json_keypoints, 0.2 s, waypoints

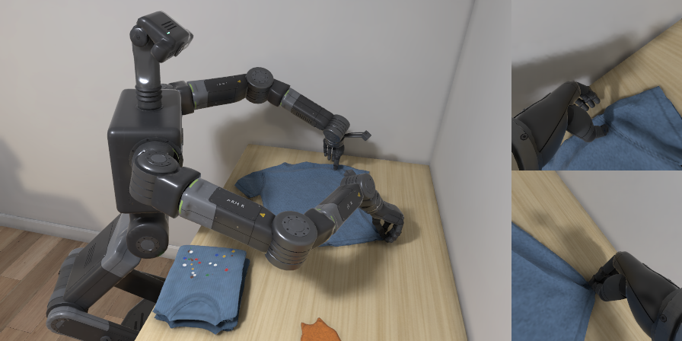R 657 -173 16, 5 0 -100, 100 0 5, 0, tips 13 44 122, 21 47 124, 3 47 126, -12 47 122, -28 49 109. L 649 225 24, 0 1 -100, -38 -93 0, 47, tips 15 -15 124, 21 -78 125, 4 -76 125, -12 -76 121, -28 -79 110. Base. Camera 147 -969 791, 13 83 -54, 99 -16 -1
{"right": {"points": [651.5, -173.6, 136.0, 647.1, -173.1, 15.7, 667.1, -173.1, 16.6], "thumb": [13.0, 44.4, 122.4], "index": [21.3, 46.7, 124.5], "middle": [3.0, 47.1, 125.8], "ring": [-12.4, 47.3, 121.8], "little": [-27.7, 48.9, 109.5]}, "left": {"points": [649.6, 224.5, 144.3, 636.7, 194.3, 24.1, 661.7, 256.0, 24.4], "thumb": [15.3, -15.4, 124.4], "index": [20.9, -77.5, 125.2], "middle": [4.1, -76.4, 124.9], "ring": [-12.5, -75.7, 121.5], "little": [-27.6, -79.5, 109.6]}, "base": [0.0, 0.0, 0.000]}

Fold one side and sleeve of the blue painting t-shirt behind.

{"right": {"points": [651.4, -174.6, 132.1, 646.5, -174.1, 11.8, 666.5, -174.1, 12.6], "thumb": [20.3, 75.1, 104.0], "index": [18.3, 26.9, 114.2], "middle": [5.1, 35.6, 119.0], "ring": [-12.4, 47.8, 121.8], "little": [-27.6, 48.9, 109.5]}, "left": {"points": [649.9, 224.2, 144.1, 637.0, 194.0, 24.0, 661.9, 255.6, 24.2], "thumb": [15.2, -16.3, 124.8], "index": [20.6, -78.6, 124.9], "middle": [3.9, -77.2, 124.9], "ring": [-12.0, -78.2, 121.4], "little": [-27.1, -79.2, 109.5]}, "base": [-0.1, 0.0, 0.000]}
